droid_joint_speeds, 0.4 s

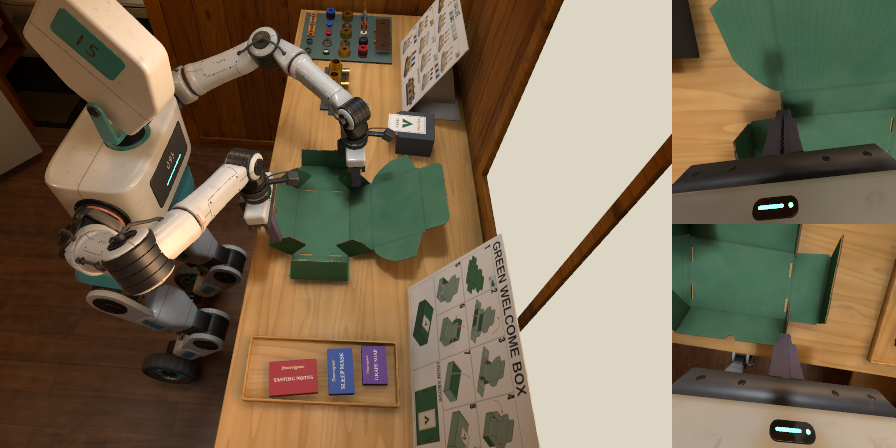R joints 132 27 -113 114 -65 73 73, 403 -84 89, 17 1 -99, 8 -100 0, 0. L joints 114 18 -118 66 -66 82 48, 583 154 51, 7 7 -100, 12 -99 -6, 2. Torso joints 246. Base. Camera 595 -702 1029, -4 58 -81, 99 11 2

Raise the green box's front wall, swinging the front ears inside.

[-0.16, -0.11, -0.02, -0.41, -0.03, 0.05, -0.26, 1.00, 0.30, 0.22, -0.18, 0.85, -0.41, -0.50, 0.64, 1.00, 0.002, 0.000, 0.000, 0.000]
